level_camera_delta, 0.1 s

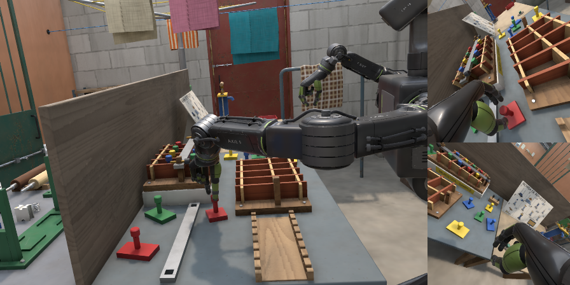R 387 222 1448, 0 100 0, -97 0 26, 15, tips 15 32 124, 24 62 126, 6 62 126, -10 40 66, -22 39 60. L -35 361 902, 0 100 0, 21 0 -98, 34, tips 14 -22 125, 24 -71 126, 6 -72 125, -10 -40 66, -21 -39 59. Base. Camera 436, -2 24 97, 100 9 0

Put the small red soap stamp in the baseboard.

R500500500500500500501t500500500i500500500r500500500l500500500 L501510500500500500501t500501500i500500501r500500500l500500500 B500500500
